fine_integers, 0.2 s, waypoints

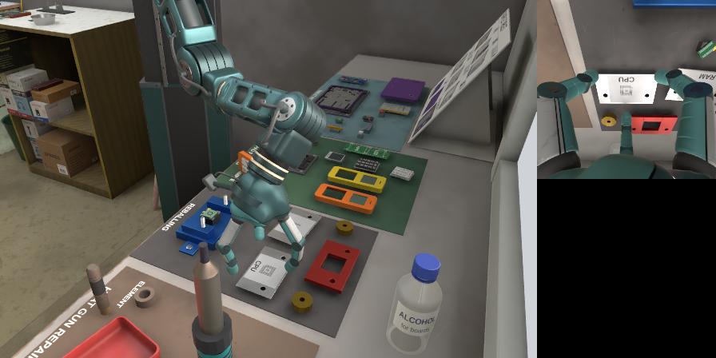R 462 228 42, 0 0 -100, -57 82 0, 91, tips 0 -54 153, 46 27 152, -47 27 152. Base. Camera 982 251 518, -85 -2 -53, -2 100 0
46208,22761,4223,-9452,29949,43,9096,0,-5384,15258,4645,2682,15248,-4665,2693,15236,0,0,0

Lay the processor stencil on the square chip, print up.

46142,22695,4245,-9479,29937,81,9139,0,-5439,15258,4647,2759,15249,-4670,2672,15227,1,0,0
